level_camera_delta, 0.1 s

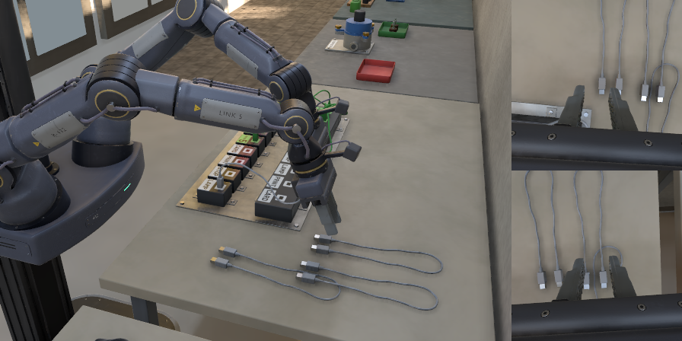R 148 600 825, 36 92 -12, -30 0 -95, 30. L 150 589 984, 36 92 -12, -30 -1 -95, 30. Base. Camera 754, 0 50 86, 100 0 0

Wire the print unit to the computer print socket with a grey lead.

R486541500500500499500 L500500500 B500500500
